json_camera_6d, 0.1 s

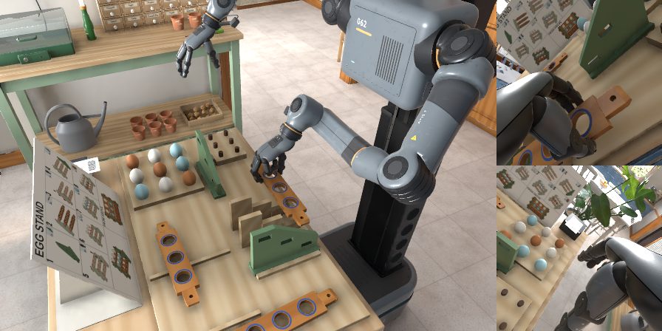R -158 -319 1219, 2 77 63, -89 30 -34, 96, tips 17 -13 122, 29 106 123, 6 107 125, -18 107 121. L 63 24 1110, 5 81 58, 92 -27 29, 50, tips 17 -12 124, 26 -79 125, 6 -79 125, -14 -43 57. Base. Camera 812, -2 -77 -63
{"right": {"position": [-0.158, -0.319, 1.219], "rotation": [0.455, 0.557, -0.695, -0.890, 0.303, -0.340], "gripper": 0.096, "thumb": [0.017, -0.013, 0.122], "index": [0.029, 0.106, 0.123], "middle": [0.006, 0.107, 0.125], "ring": [-0.018, 0.107, 0.121]}, "left": {"position": [0.063, 0.024, 1.110], "rotation": [-0.392, -0.520, 0.759, 0.919, -0.265, 0.292], "gripper": 0.050, "thumb": [0.017, -0.012, 0.124], "index": [0.026, -0.079, 0.125], "middle": [0.006, -0.079, 0.125], "ring": [-0.014, -0.043, 0.057]}, "base": [0.000, 0.000, 0.000]}

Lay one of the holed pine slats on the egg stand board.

{"right": {"position": [-0.159, -0.318, 1.219], "rotation": [0.455, 0.558, -0.695, -0.890, 0.303, -0.340], "gripper": 0.096, "thumb": [0.017, -0.013, 0.122], "index": [0.029, 0.106, 0.124], "middle": [0.006, 0.107, 0.125], "ring": [-0.018, 0.107, 0.121]}, "left": {"position": [0.064, 0.043, 1.117], "rotation": [-0.391, -0.517, 0.761, 0.918, -0.270, 0.289], "gripper": 0.035, "thumb": [0.020, -0.046, 0.116], "index": [0.025, -0.063, 0.122], "middle": [0.006, -0.062, 0.120], "ring": [-0.013, -0.043, 0.057]}, "base": [0.000, 0.000, 0.000]}
